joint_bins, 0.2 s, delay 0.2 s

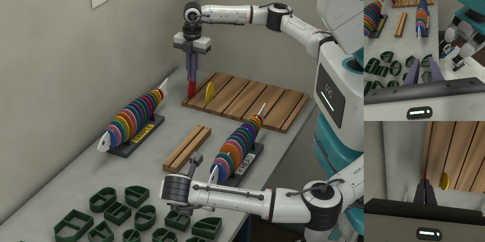R joints 88 77 -85 69 -91 92 -63, 436 -597 954, 0 0 -100, -83 57 0, 3. L joints 86 38 -84 57 130 -95 -93, 522 171 1013, -29 -64 -71, -91 42 0, 30. Torso joints 378. Base. Camera 707 1312 2007, -10 -83 -54, -99 12 0

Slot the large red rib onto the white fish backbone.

136 135 136 162 133 145 124 1 128 128 128 128 128 128 128 60 128 128 128 128
